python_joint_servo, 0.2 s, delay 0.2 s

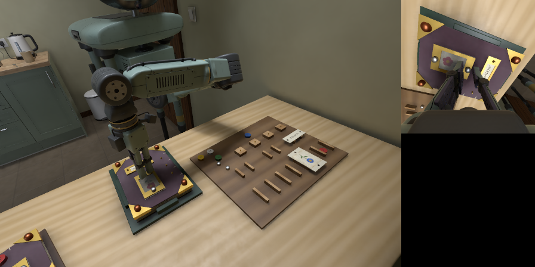R joints -20 111 72 108 -116 -99 -16, 559 -272 929, 0 0 -100, -98 -21 0, 19. Torso joints 544. Base. Camera 1003 -375 1324, -66 48 -58, 64 76 -10
arm.servo_j([-0.350, 1.936, 1.259, 1.887, -2.023, -1.731, -0.275])
arm.gripper.move(0.019)
torso.move(0.544)
base.move(0.000, 0.000, 0.000)

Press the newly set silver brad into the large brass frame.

arm.servo_j([-0.349, 1.937, 1.255, 1.874, -2.025, -1.740, -0.266])
arm.gripper.move(0.000)
